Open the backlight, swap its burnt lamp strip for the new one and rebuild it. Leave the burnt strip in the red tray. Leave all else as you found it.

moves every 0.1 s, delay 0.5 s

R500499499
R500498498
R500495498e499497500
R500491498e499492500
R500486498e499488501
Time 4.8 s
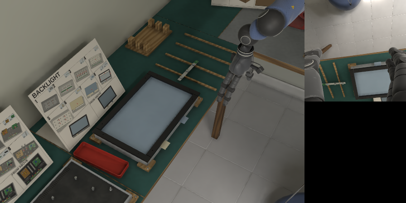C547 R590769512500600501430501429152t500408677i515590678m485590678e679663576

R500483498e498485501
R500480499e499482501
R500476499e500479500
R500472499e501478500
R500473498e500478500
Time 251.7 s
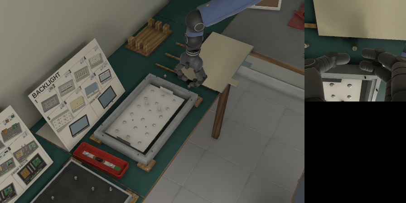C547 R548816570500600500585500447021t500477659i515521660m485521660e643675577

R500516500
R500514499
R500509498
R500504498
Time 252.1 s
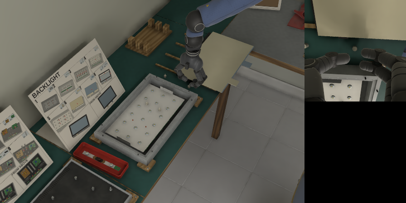C547 R548818570500600500585500447021t500477659i515521660m485521660e643675576

hold
R500498499
hold
Rt500505500i500496500m500496500
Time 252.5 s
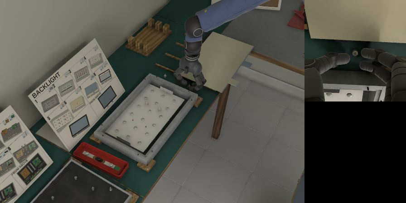C547 R548824570500600500585500447021t500477659i515521660m485521660e641679576

Ri500495500m500495500
Rt500505500i500495500m500495500
Rt500504500i500495500m500495500
Ri500495500m500495500
Rt500503500i500495500m500495500
Rt500504500i500495500m500495500
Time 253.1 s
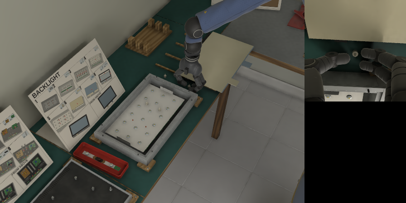C547 R548825570500600500585500447020t500478659i515521660m485520660e640680576

Rt500504500i500495500m500495500
Rt500500499i500498499m500499500
Rt500503497i500496497m500499498
Rt500505495i500494495m500498497
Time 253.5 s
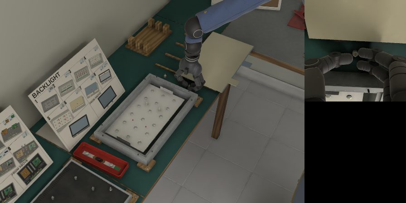C547 R548825570500600500585500447008t500484659i515514660m485514660e640680576

Rt500507495i500494496m500497497
Rt500507496i500492496m500496499
hold
Rt500506497
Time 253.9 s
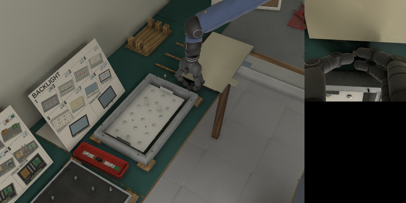C547 R548825570500600500585500447002t500485660i515512661m485509660e640680576

R501496499i500490495
R501493499
R500486499
R499478497e499489499
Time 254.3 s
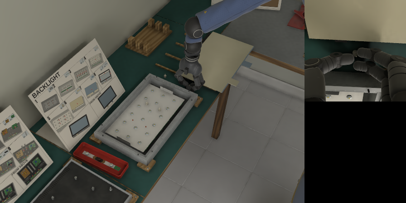C547 R548825570500600500585500447001t500486658i515513661m485506657e640680576

R496467494500503499500
R491461488500507499500
R482470477500516500500
R474484465500523500500
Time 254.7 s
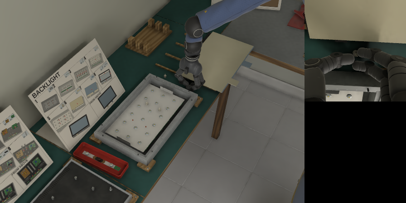C547 R548824570500600500585500447000t500487658i515513661m485504657e641680576

R468495459500528499500t500506498i500489494e464507489
R467498459500528499500e461507487
R467499459500528500500
R468498459500527500500
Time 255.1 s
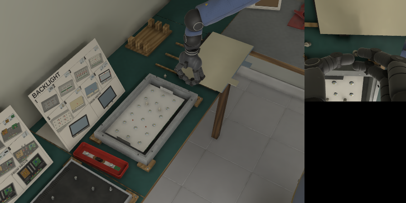C547 R546812568500600500582500443000t500487658i515513662m485504657e642673576

R469499458500528500500
R468498458500528500500e465514484
R468499458500528500500e463512482
R467498459500528501500i500488494m500499500
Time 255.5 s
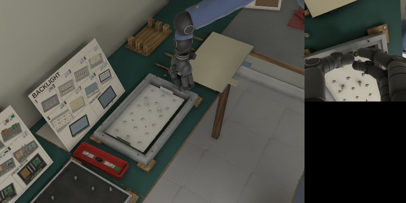C547 R534809553501600501556500417000t500487659i515513662m485504657e629674572

R467498459500528501500
R469501458500528500500
R468498458500528500500
R469499461501527500500e460495472
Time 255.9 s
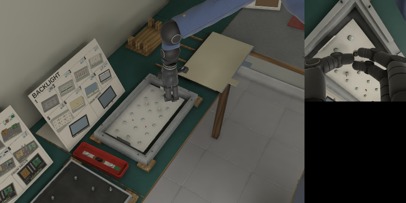C547 R521809537501600500519500402000t500486659i515513661m485504657e615679567

R476508468501521501500e467495475
R482515477500515501500
R492519488500508501500
R498516496
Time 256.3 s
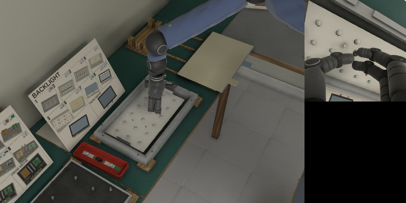C547 R507809520501600500479500402000t500486659i515513662m485504657e600685558

R501509500
R501504500
R501501499500500500500
hold
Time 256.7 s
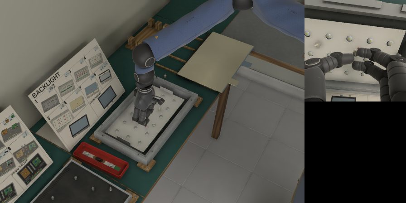C547 R496812507501600500449501414000t500486659i515513662m485503657e587685549

hold
hold
hold
hold
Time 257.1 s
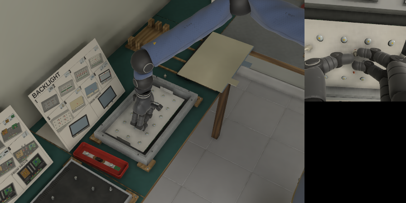C547 R495817506500600500447501415000t500486659i515513662m485503657e586689548

hold
R501499499
Ri500488493
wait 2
R500500498
R500502498
R501503498
R501502499
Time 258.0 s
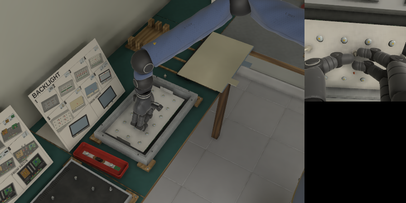C547 R496818506501600500447501415000t500486659i515513662m485503657e586689548

R500502499
R500502499
hold
hold
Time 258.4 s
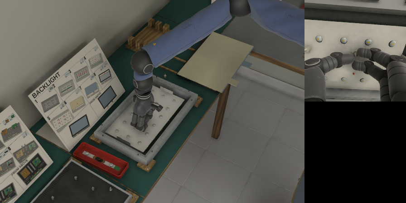C547 R496819506501600500447501415000t500486659i515513662m485503657e586690548

hold
R501500499t500511494i500485490m500497498
R501502499t500514492i500482489m500494497
R501504499m500494497
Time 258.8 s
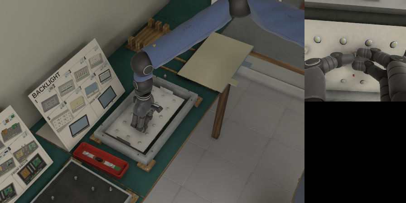C547 R496820506501600500447501415000t500486659i515513662m485503657e586691547

R501506499t500514492i500481489
R501507499i500481488
R500508499
R501508499
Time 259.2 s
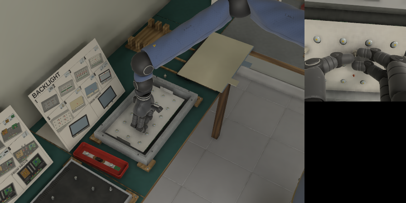C547 R496820506501600500447501415000t500486659i515513661m485502657e586691547

Rt500516490i500483492
hold
hold
R501503498t500512492i500485494m500499499
